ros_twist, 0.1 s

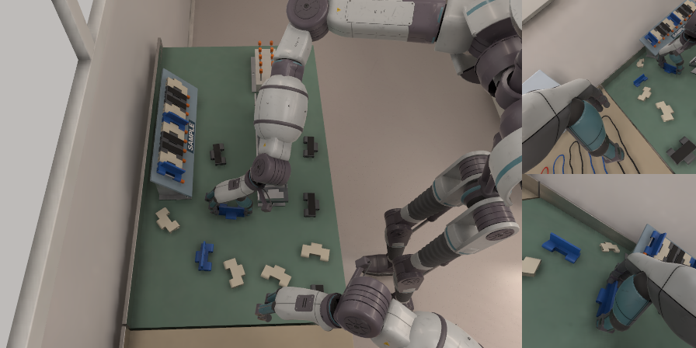R 708 20 20, 0 0 -100, 99 -14 0, 76, tips 21 10 153, 30 105 155, 6 106 154. L 555 404 241, 0 0 -100, -98 21 0, 94, tips 22 -1 154, 30 -115 155, 6 -116 154. Base. Camera 649 669 1282, -3 -53 -85, -100 3 1

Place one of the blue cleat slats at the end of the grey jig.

right_twist: {linear: {x: -0.004, y: -0.001, z: 0.078}, angular: {x: -0.05, y: 0.01, z: 0.20}}
right_gripper: {position: 0.061}
right_thumb: {thumb_x: 0.000, thumb_y: -0.021, thumb_z: 0.005}
right_index: {index_x: -0.004, index_y: 0.010, index_z: 0.000}
right_middle: {middle_x: 0.000, middle_y: 0.010, middle_z: 0.002}
left_twist: {linear: {x: 0.003, y: -0.029, z: -0.027}, angular: {x: 0.00, y: 0.01, z: -0.51}}
left_gripper: {position: 0.094}
left_thumb: {thumb_x: 0.000, thumb_y: 0.000, thumb_z: 0.000}
left_index: {index_x: 0.000, index_y: 0.000, index_z: 0.000}
left_middle: {middle_x: 0.000, middle_y: 0.000, middle_z: 0.000}
cmd_vel: {linear: {x: 0.000, y: 0.000}, angular: {z: 0.00}}
